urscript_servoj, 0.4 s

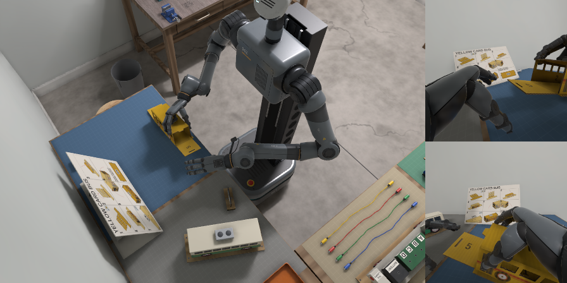R joints -11 39 -33 130 -1 -31 75, 484 -74 137, 30 68 -67, 95 -12 30, 85, tips 16 -6 124, 28 96 124, 6 95 125, -14 43 57. L joints -12 41 -32 120 -3 -15 62, 496 101 89, 36 -60 -72, -87 5 -48, 96, tips 17 13 122, 29 -106 123, 6 -107 125, -18 -107 122. Torso joints 697. Base. Camera 815 711 1430, -28 -43 -86, -82 57 -2
servoj([-0.1867, 0.6759, -0.5778, 2.2729, -0.0206, -0.5447, 1.3048]) # right
rq_move(29) # right
set_thumb([0.016, -0.006, 0.124]) # right
set_index([0.028, 0.096, 0.124]) # right
set_middle([0.006, 0.095, 0.125]) # right
set_ring([-0.014, 0.043, 0.057]) # right
servoj([-0.2041, 0.7102, -0.5639, 2.0975, -0.0576, -0.2531, 1.0876]) # left
rq_move(0) # left
set_thumb([0.017, 0.013, 0.122]) # left
set_index([0.029, -0.106, 0.123]) # left
set_middle([0.006, -0.107, 0.125]) # left
set_ring([-0.018, -0.107, 0.122]) # left
set_torso([0.697])
set_base([0.000, 0.000, 0.0000])

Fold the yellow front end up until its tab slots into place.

servoj([-0.2704, 0.7912, -0.4369, 2.3154, 0.1960, -0.3321, 1.3748]) # right
rq_move(68) # right
set_thumb([0.020, 0.013, 0.127]) # right
set_index([0.027, 0.084, 0.126]) # right
set_middle([0.006, 0.088, 0.125]) # right
set_ring([-0.014, 0.043, 0.056]) # right
servoj([-0.2312, 0.4931, -0.5365, 2.0131, -0.2431, -0.2498, 0.9908]) # left
set_index([0.029, -0.107, 0.123]) # left
set_ring([-0.018, -0.106, 0.122]) # left
set_base([0.000, 0.000, -0.0001])
